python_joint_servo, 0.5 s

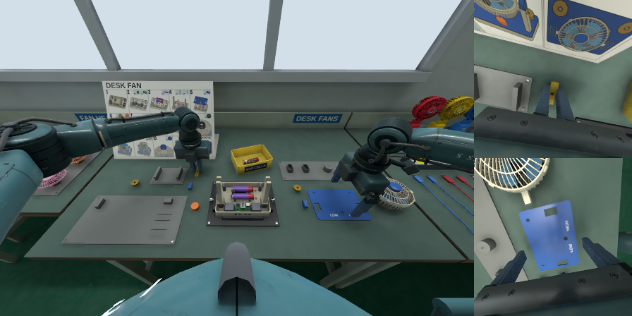R joints 104 71 -112 117 -90 81 -44, 389 -320 53, -1 -1 -100, -100 0 1, 110. L joints 87 29 -97 80 88 -82 50, 532 150 14, 0 1 -100, 0 -100 -1, 13. Torso joints 293. Base. Head 0 42. Camera 113 0 447, 74 0 -67, 0 -100 0
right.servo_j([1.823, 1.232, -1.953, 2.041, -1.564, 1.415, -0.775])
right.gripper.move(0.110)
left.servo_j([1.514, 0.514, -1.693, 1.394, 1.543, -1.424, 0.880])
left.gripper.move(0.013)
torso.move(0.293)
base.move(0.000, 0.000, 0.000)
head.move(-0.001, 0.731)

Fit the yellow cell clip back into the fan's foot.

right.servo_j([1.819, 1.233, -1.955, 2.041, -1.567, 1.411, -0.775])
left.servo_j([1.570, 0.516, -1.682, 1.437, 1.581, -1.471, 0.916])
left.gripper.move(0.000)
torso.move(0.294)
head.move(-0.001, 0.730)
